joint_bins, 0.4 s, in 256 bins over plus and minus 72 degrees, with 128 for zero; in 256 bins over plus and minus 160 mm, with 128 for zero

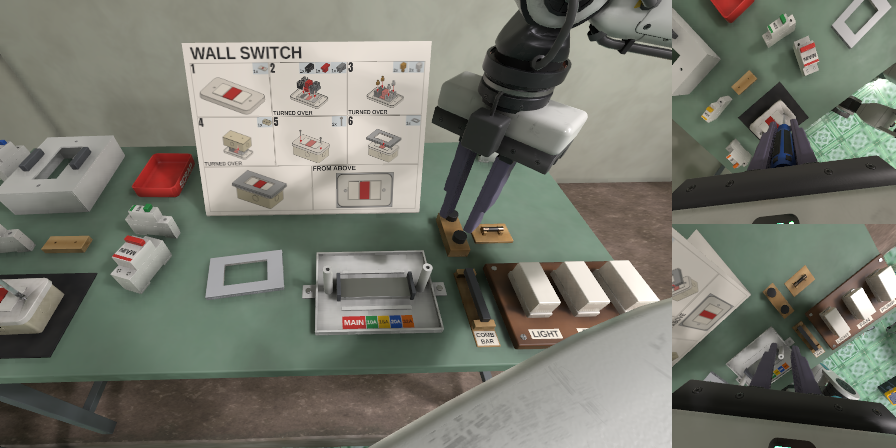R joints 119 74 -103 126 -75 97 123, 340 -311 147, 0 0 -100, -95 -33 0, 26. L joints 120 40 -120 81 -66 84 159, 532 277 151, 1 0 -100, -81 -58 0, 25. Torso joints 340. Base. Head -25 48. Camera 141 -33 457, 61 -28 -74, -42 -91 0

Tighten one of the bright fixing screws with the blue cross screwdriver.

128 128 128 128 128 128 128 52 124 129 135 128 124 132 47 0 128 128 128 128 128 128
